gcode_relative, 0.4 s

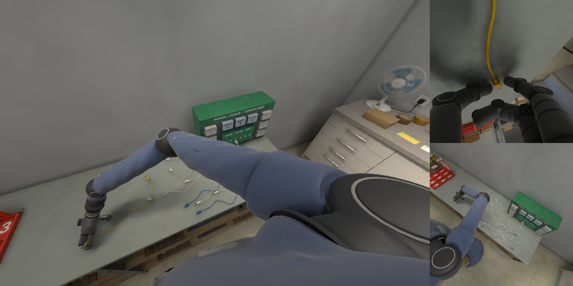R 510 531 28, -39 54 -74, -92 -17 35, 0, tips 0 -29 170, 15 13 179, -15 -25 119. Base. Head -24 47. Camera 131 -31 926, 62 -27 -73, -40 -92 0

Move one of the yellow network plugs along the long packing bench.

G91 G1 X2.8 Y-2.7 Z-0.2 A0.6 B0.3 C-4.7 S0.4
